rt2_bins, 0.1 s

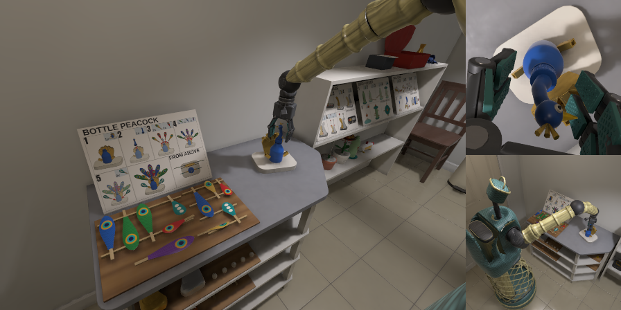R 857 -433 945, -1 2 -100, 86 51 0, 68. Base. Camera 204 158 1376, 74 -40 -54, -45 -89 4

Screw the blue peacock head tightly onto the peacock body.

0 128 128 128 128 128 170 100 128 128 128
